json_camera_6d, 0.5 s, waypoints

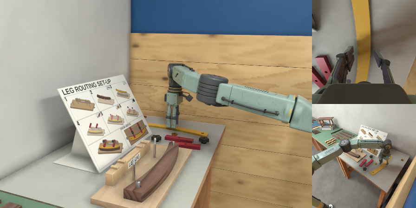R 86 88 1318, -2 97 23, 43 -20 88, 56. Base. Camera 424, 2 -97 -23
{"arm": {"position": [0.086, 0.088, 1.318], "rotation": [-0.903, -0.119, 0.413, 0.429, -0.198, 0.881], "gripper": 0.056}, "base": [0.000, 0.000, 0.000]}

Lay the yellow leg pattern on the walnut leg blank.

{"arm": {"position": [0.085, 0.102, 1.321], "rotation": [-0.903, -0.118, 0.413, 0.429, -0.198, 0.882], "gripper": 0.028}, "base": [0.000, 0.000, 0.000]}
